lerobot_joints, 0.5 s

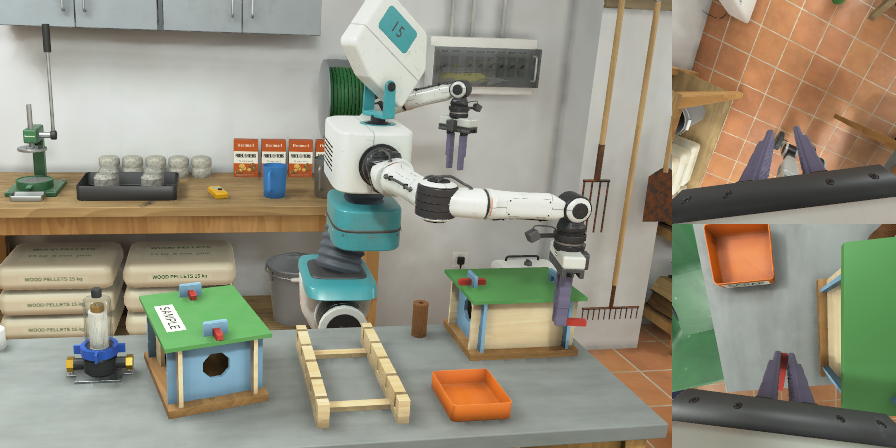R joints 108 86 -111 86 -89 88 12, 394 -570 952, 0 -1 -100, 21 98 -1, 13. L joints 117 66 -96 101 105 -106 71, 420 361 1108, 0 -1 -100, 57 -82 1, 36. Torso joints 390. Base. Camera -338 -1986 1592, 14 95 -28, 99 -14 4
{"right_j1.pos": 108.5, "right_j2.pos": 85.5, "right_j3.pos": -110.7, "right_j4.pos": 86.1, "right_j5.pos": -88.9, "right_j6.pos": 87.6, "right_j7.pos": 12.3, "right_grip.pos": 10, "left_j1.pos": 116.9, "left_j2.pos": 66.4, "left_j3.pos": -95.6, "left_j4.pos": 101.2, "left_j5.pos": 104.9, "left_j6.pos": -106.2, "left_j7.pos": 71.1, "left_grip.pos": 28, "t1.pos": 389.7, "forward.pos": 0.0, "left.pos": 0.0, "turn_left.pos": 0.0}

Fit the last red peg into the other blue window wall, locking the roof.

{"right_j1.pos": 116.5, "right_j2.pos": 82.3, "right_j3.pos": -111.9, "right_j4.pos": 103.1, "right_j5.pos": -85.7, "right_j6.pos": 93.6, "right_j7.pos": 25.3, "right_grip.pos": 0, "left_j1.pos": 116.9, "left_j2.pos": 66.5, "left_j3.pos": -95.6, "left_j4.pos": 101.2, "left_j5.pos": 104.9, "left_j6.pos": -106.1, "left_j7.pos": 71.1, "left_grip.pos": 28, "t1.pos": 389.7, "forward.pos": 0.0, "left.pos": 0.0, "turn_left.pos": 0.0}
